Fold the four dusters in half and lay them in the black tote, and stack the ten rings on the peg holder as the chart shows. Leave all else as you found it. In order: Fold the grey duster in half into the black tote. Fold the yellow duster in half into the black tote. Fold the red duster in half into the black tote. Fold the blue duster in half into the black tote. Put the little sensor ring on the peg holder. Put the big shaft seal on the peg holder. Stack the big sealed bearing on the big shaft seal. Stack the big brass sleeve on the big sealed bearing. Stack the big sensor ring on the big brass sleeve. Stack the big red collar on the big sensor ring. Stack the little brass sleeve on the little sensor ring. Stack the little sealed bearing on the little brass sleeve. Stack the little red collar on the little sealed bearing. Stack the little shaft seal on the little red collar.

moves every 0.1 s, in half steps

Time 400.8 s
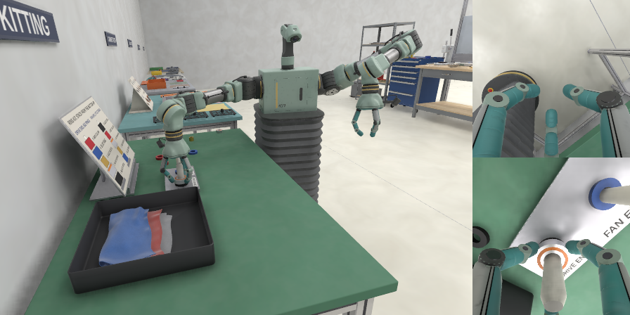C521 R441613487501600500593499538045t500472646i527516647m472517646e438559558 L623588520501598483506483402038t500527646i523487646m477487646e675510573

R503502503
R503500503
R503500503
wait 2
R501502502t500506498i491495497m509495497
R501500502t500501500i499500500m501500500
Rt500498500i501501500m499501500
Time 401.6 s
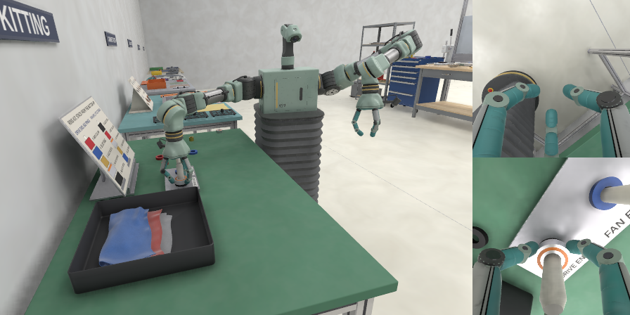C521 R441613487501600500593499538047t500471646i528516647m471517646e438559558 L623588520501598483506483402038t500527646i523487646m477487646e674510573

Rt500497500i502501500m498501500
hold
hold
R501496504
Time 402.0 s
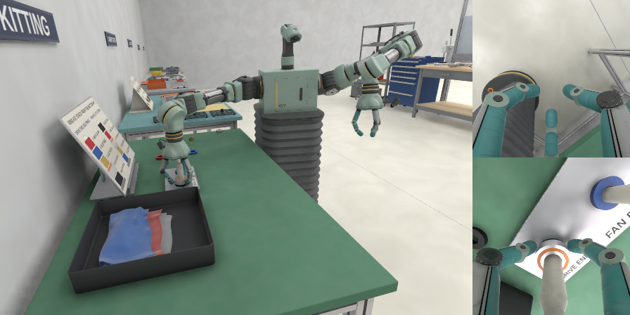C521 R441614487501600500593499538051t500469646i529517647m470518646e438559558 L622588520501599483506483402038t500527646i523487646m477487646e674510573

R501494504m502499500
R501492504t500499500
R501488502
R501486502
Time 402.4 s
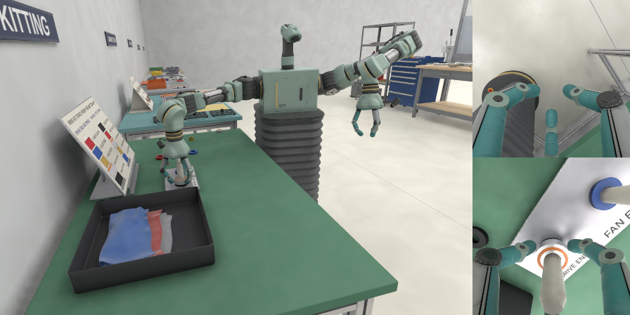C521 R441613487501600500593499538051t500468646i529517647m470518647e438559558 L623588520501598483506483402038t500527646i523487646m477487646e674510573

R503484503
R501478504
R501472504m501499500
R501464502
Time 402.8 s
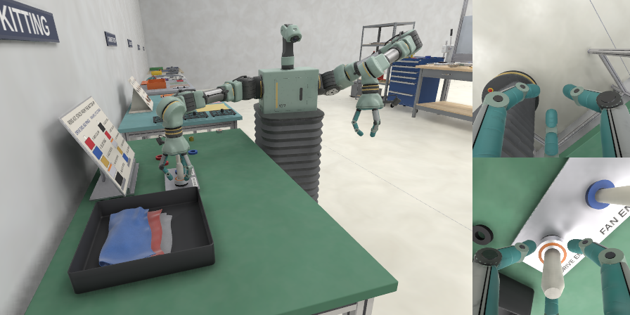C521 R441609487501600500593499538050t500468646i529517647m471517647e438557558 L623588520501598483506483402038t500527646i523487646m477487646e675510573

R503460503t500499500
R503454503m499500500
R503450503
R503448503
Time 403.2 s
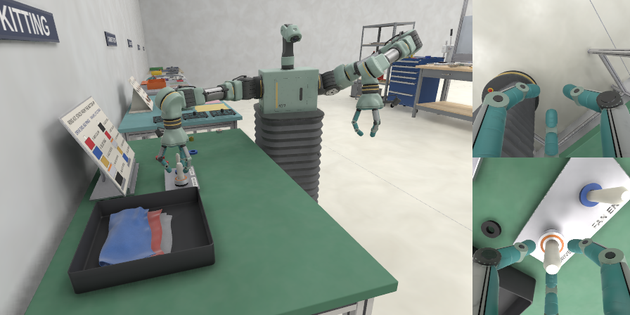C521 R441601487501600500593499538051t500467646i529517647m471517647e438553557 L623588520501598483506483402038t500527646i523487646m477487646e675510573

R501450504
R501456507t500499501
R501460510
R501464510
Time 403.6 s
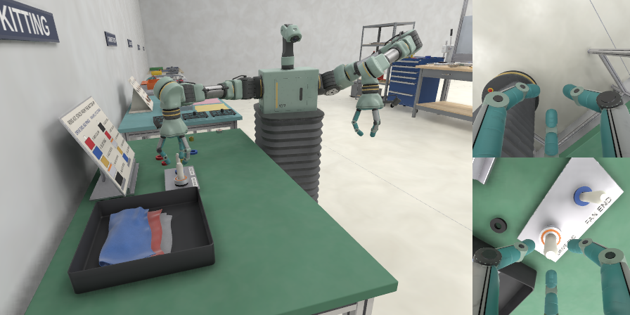C521 R441594488501600500593499538052t500466647i529517647m471517647e438548557 L623588520501598483506483402038t500527646i523487646m477487646e674510573

R499470511
R501478510
R501484510
R501488507
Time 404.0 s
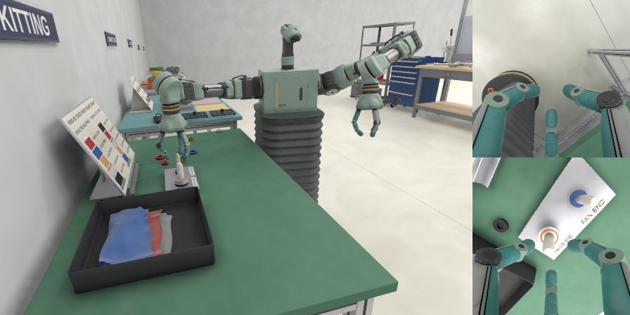C521 R441590489501600500593499538052t500466647i529517647m471517647e438546558 L623588520501598483506483402038t500527646i523487646m477487646e674510573

hold
hold
hold
R502496514
R500496527500498500500
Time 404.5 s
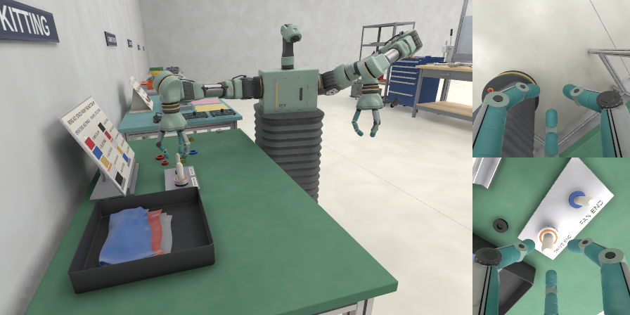C521 R441590490501600500593499538052t500466647i529517647m471517647e437546559 L623588520501599483506483402038t500527646i523487646m477487646e674510573

R496494544500496500500
R493494556500494500500
R491492572500492500500
R490492583500490500500
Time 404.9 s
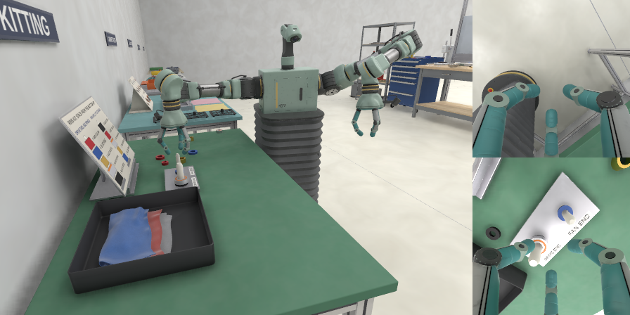C521 R439589501500600500591500542052t500466647i529517647m471517647e431547568 L622588520501599483506483402038t500527646i523487646m477487646e675510573

R489492591501490502500
R489494591501490502500
R490496589500490500500
R490500583502490499500
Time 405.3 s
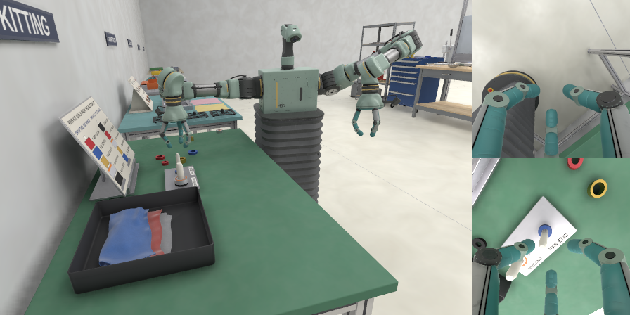C521 R437589517500600500588501548052t500466647i529517647m471517647e422548582 L622588520501598483507483402038t500527646i523487646m477487646e674510573

R489504579502490499500
R489508573500490500500
R490514567500490500500
R490518562500490500500
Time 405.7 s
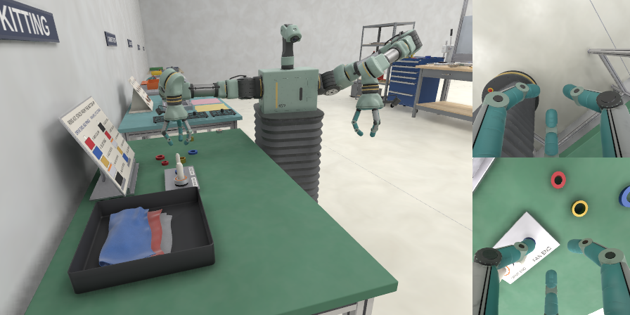C521 R434591530500600499585501553052t500466647i529517647m471517647e418550595 L622588520501598483506483402038t500527646i523487646m477487646e674510573

R489520560503490500500
R490520559502490499500
R490520556500492500500
R491522550500494500500
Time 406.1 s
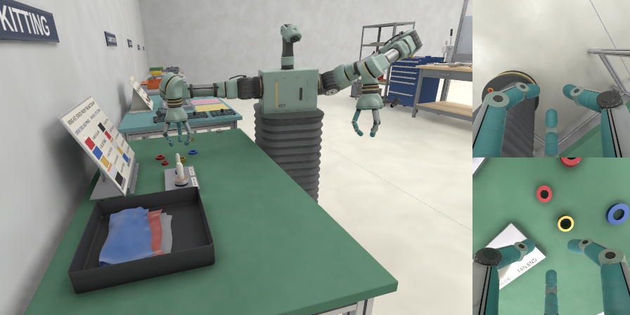C521 R432596541500600500581500558052t500466647i529517647m471517647e416552606 L622588520501599483506483402038t500527646i523487646m477487646e674510573

R491524545500496500500
R493526538500496500500
R497528530
R497528524
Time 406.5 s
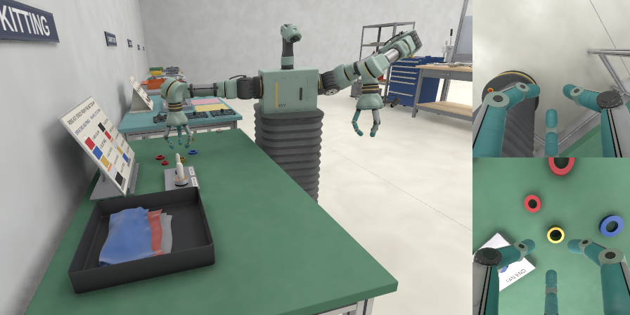C521 R431601547500600500580500560052t500466647i529517647m471517647e415553615 L622588520501598483506483402038t500527646i523487646m477487646e674510573

R500526518
R499522514
R501518510
R501516507
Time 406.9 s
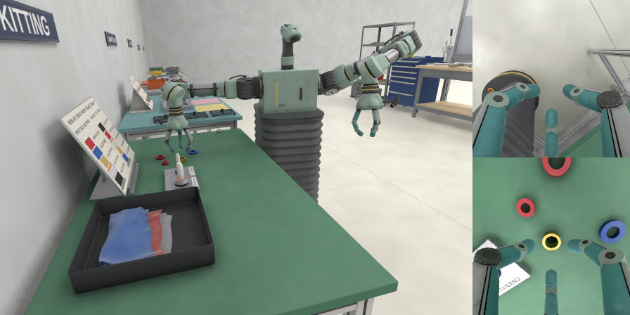C521 R430606549500600500580500560052t500466647i529517647m471517647e415553618 L622588520501598483506483402038t500527646i523487646m477487646e674510573

R501512504
R501506502
R501502502
hold
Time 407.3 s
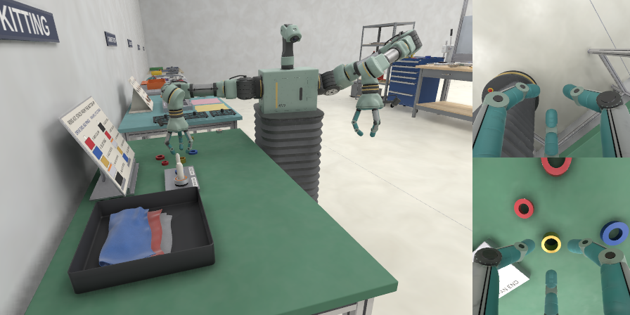C521 R430608549500600500580500560052t500466647i529517647m471517647e415553618 L622588520501598483506483402038t500527646i523487646m477487646e674510573

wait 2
R501500502
R501502502
R501508502
R501510502
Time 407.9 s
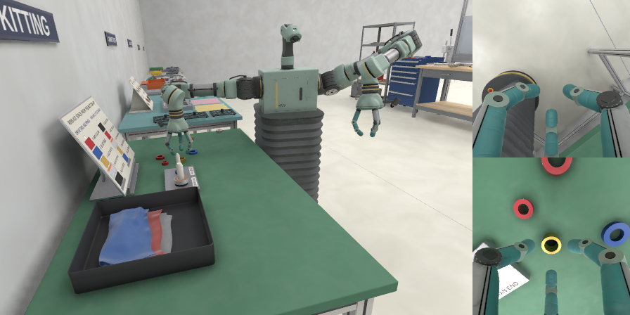C521 R430609549500600500580500560052t500466647i529517647m471517647e415553618 L622588520501598483506483402038t500527646i523487646m477487646e674510573

R501514502
R500518503
R500520503
R500522503
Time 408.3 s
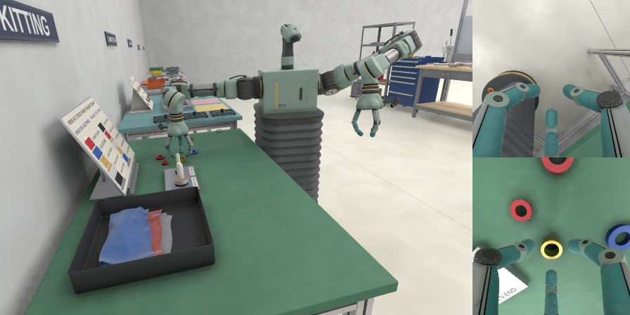C521 R430612549500600500580500560052t500466647i529517647m471517647e415554618 L622588520501598483506483402038t500527646i523487646m477487646e674510573

R501518502
R501516502
R501512502500498500500
R501510502
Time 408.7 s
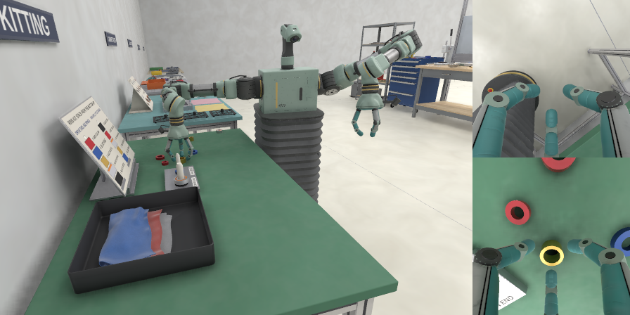C521 R430616549500600500580500560052t500466647i529517647m471517647e415554618 L622588520501598483506483402038t500527646i523487646m477487646e674510573

R501508502
R501506502
R501504502
R501502502
